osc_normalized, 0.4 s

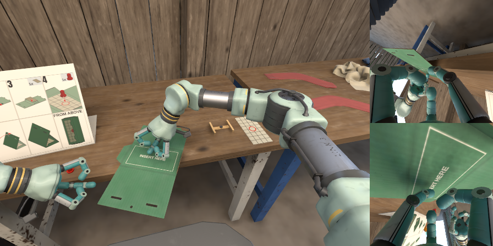R 548 9 27, -5 49 -87, -81 49 32, 10, tips 0 0 147, 17 9 108, -17 10 108. L 453 191 30, 18 -72 -67, 34 68 -65, 10, tips 0 0 147, 17 -9 109, -17 -9 108. Base. Camera 108 -16 514, 75 -17 -64, -22 -97 0

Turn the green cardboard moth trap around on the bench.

[0.002, -0.002, -0.045, 0.000, 0.000, 0.000, 0.86, 0.000, 0.000, 0.000, 0.000, 0.000, 0.000, 0.000, 0.000, 0.000, -0.095, -0.148, -0.082, 0.000, 0.000, 0.000, 0.87, 0.000, 0.000, 0.000, 0.000, 0.000, 0.000, 0.000, 0.000, 0.000, 0.000, 0.000, 0.000]
